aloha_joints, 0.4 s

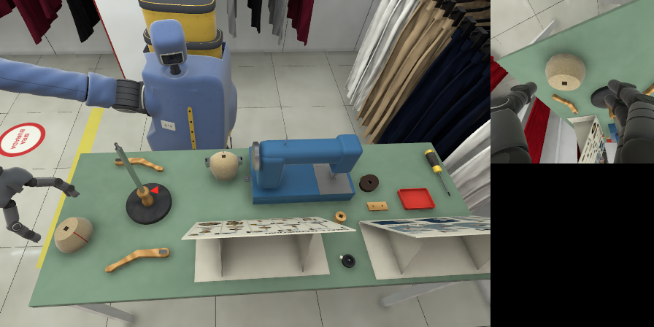R joints 145 53 -115 110 -71 45 -9, 667 -245 130, 10 41 -90, -96 26 1, 128, tips 0 -76 177, 15 74 178, -15 74 178. Torso joints 230. Base. Camera 969 331 904, -57 -2 -82, -8 100 3
[2.534, 0.923, -2.009, 1.914, -1.235, 0.778, -0.152, 0.84, 0.000, -0.076, 0.177, 0.015, 0.074, 0.178, -0.015, 0.074, 0.178, 0.230, 0.000, 0.000, 0.000]

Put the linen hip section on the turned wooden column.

[2.508, 0.938, -2.016, 1.919, -1.230, 0.719, -0.122, 0.84, 0.000, -0.077, 0.177, 0.015, 0.075, 0.178, -0.015, 0.075, 0.178, 0.230, 0.000, 0.000, 0.000]
